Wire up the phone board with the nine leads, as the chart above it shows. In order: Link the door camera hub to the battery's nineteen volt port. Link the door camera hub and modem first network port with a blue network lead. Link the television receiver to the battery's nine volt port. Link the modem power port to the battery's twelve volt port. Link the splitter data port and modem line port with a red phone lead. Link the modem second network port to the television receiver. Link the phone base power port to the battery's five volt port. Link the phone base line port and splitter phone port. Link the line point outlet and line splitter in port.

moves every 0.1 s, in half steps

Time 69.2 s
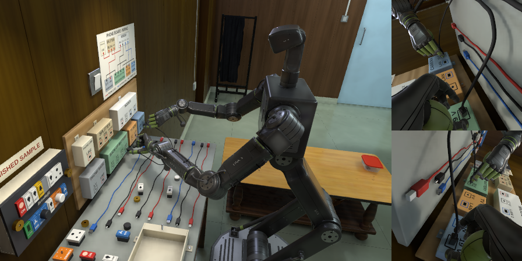C527 R441674605408535515484500401019t515524624i516571625m506544574r490540566l478539559e563656614 L435677540409538517483503401019t515477624i515429626m506456574r490460566l479461559e523656451

L505500496512500498500t500501500i500501500
L508502493524500496500t500496500i500506499m500500499r500500499
L509502489530498494500t500497500i500504500m500501500r499500500
L507500489528498495500i500504499m500500499
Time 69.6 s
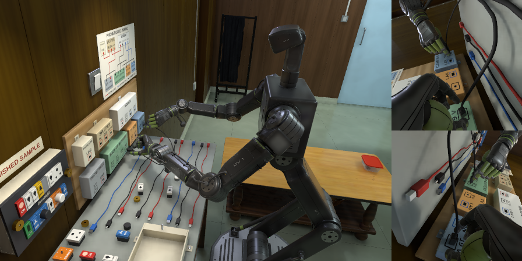C527 R441674605408535515484500401019t515524624i516571625m506544574r490540566l478539559e563656614 L436678539410538522484517403015t515475624i515433625m506457574r490460565l479461559e524657448

L504500494518500496500i499500500m500500501r500500501
L503498497t500497499i500504499m500499500r501500500
Lt500501500i500499500m500500501
Lt500497499i501503499m500500499r500500499
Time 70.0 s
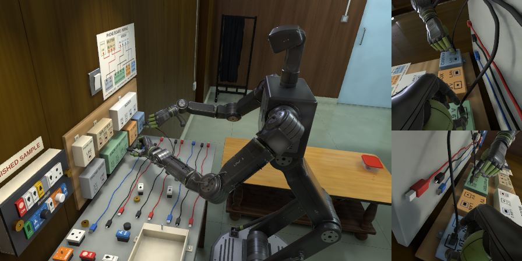C527 R441674605408535515484500401019t515524624i516571625m506544574r490540566l478539559e563656614 L437678538411538524484525404013t515473624i515434625m506457574r491460566l479461559e524656446

Lt500498501i500502501m500500501r499500500
hold
L502498499t500498501i500502501m500500501
Lt499495500i500506500
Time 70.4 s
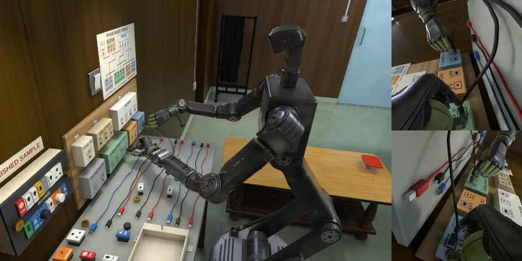C527 R441674605408535515484500401019t515524624i516571625m506544574r490540566l478539559e563656614 L437678538411538524484525404009t515471625i516437626m506457575r490460566l479461559e524655446

Lt499495500i500506500
Lt500495500i501506500
Lt500495500i500501500
Lt500495500
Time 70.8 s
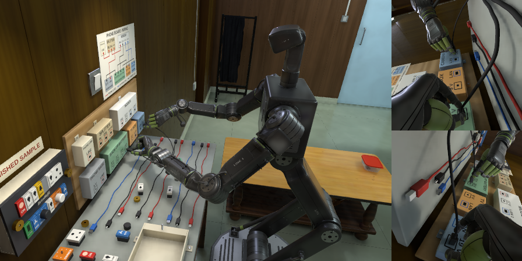C527 R441674605408535515484500401019t515524624i516571625m506544574r490540566l478539559e563656614 L437678538411538525484525404001t515465625i516441626m506457575r490460566l479461559e524655446

Lt500495500
Lt500498499i501506498m500500499
Lt501495498i502512497m500500498r500499499l500500499
Lt501491496i503515495m500500497r500500497l501500497
